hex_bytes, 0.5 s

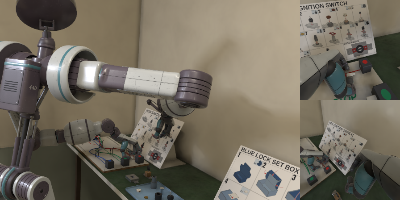R 79 475 1569, -30 95 11, 54 8 84, 9, tips 24 37 133, 26 79 135, 9 54 93. L -65 670 1753, 24 92 -33, -82 1 -57, 16, tips 24 -33 133, 25 -85 135, 9 -54 93. Base. Camera 1481, 1 17 99, 100 -6 0

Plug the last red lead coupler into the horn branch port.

800800800800800800EBA8008008008008008008008008008047FB6F2800800800D8A800800800800800800800800800800800800
